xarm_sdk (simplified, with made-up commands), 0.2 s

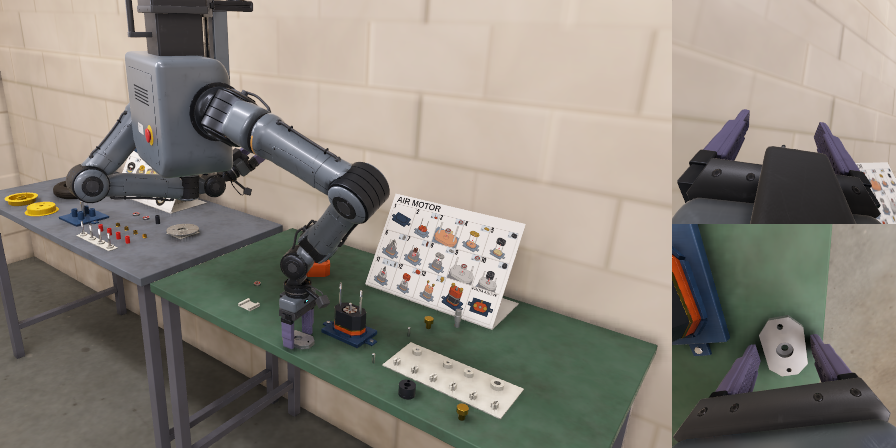R 178 -285 866, 0 0 -100, -89 -45 0, 72. L 328 233 1246, 86 0 51, 0 -100 0, 94. Base. Camera -401 -1396 1640, 49 80 -35, 85 -52 2
right.set_servo_cartesian([178.3, -285.2, 866.3, -179.8, -0.1, -63.1])
right.set_gripper_position(647)
left.set_servo_cartesian([328.2, 232.5, 1246.1, -0.2, -59.2, -179.7])
left.set_gripper_position(850)
base.move(0.0, 0.0, 0.0)

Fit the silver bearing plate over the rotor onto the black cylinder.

right.set_servo_cartesian([178.4, -285.1, 864.1, -179.7, -0.2, -63.1])
right.set_gripper_position(285)
left.set_servo_cartesian([328.2, 232.6, 1246.1, -0.2, -59.2, -179.6])
base.move(0.1, 0.0, 0.0)
